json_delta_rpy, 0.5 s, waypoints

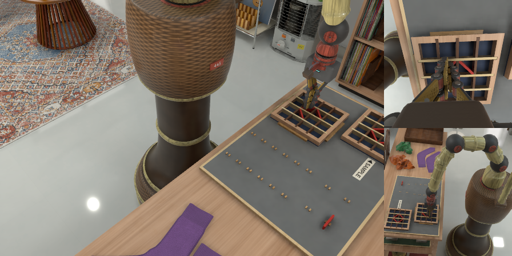R 472 198 49, 0 0 -100, 100 9 0, 0. Base. Camera 918 -680 843, -55 44 -71, 63 78 0

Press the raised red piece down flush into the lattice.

{"arm": {"position": {"x": 1.5, "y": -1.3, "z": 5.3}, "rotation": {"roll": -0.1, "pitch": 0.0, "yaw": -0.2}}}
